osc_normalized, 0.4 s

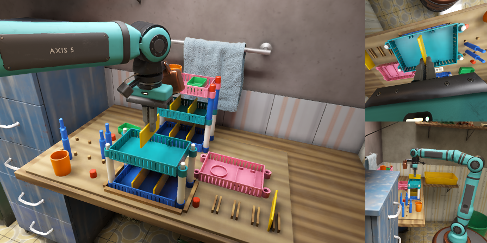R 549 -142 230, 1 0 -100, -25 97 -1, 4. Camera 111 -514 563, 75 46 -48, 55 -84 5

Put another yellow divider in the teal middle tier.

[-0.024, 0.090, -0.075, 0.001, 0.000, -0.005, 0.99]
